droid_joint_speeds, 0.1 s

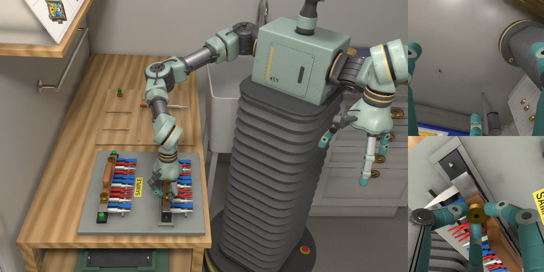R joints 75 25 -88 76 -132 99 -47, 565 -144 876, -2 0 -100, -37 -93 0, 23, tips 0 -19 146, 18 10 146, -16 9 146. L joints 131 46 -114 75 -112 131 -111, 511 368 1259, 0 0 -100, 0 -100 0, 142, tips 0 82 147, 71 -41 147, -71 -41 147. Torso joints 423. Base. Camera 1352 494 1818, -69 -45 -57, -59 81 7

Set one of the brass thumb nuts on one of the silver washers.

[-0.02, 0.00, 0.00, -0.01, -0.01, -0.02, 0.01, 0.95, 0.000, 0.000, 0.000, 0.000, 0.000, 0.000, 0.000, 0.000, 0.000, 0.00, 0.00, 0.00, 0.00, 0.00, 0.00, 0.00, 0.00, 0.000, 0.000, 0.000, 0.000, 0.000, 0.000, 0.000, 0.000, 0.000, 0.000, 0.000, 0.000, 0.00]
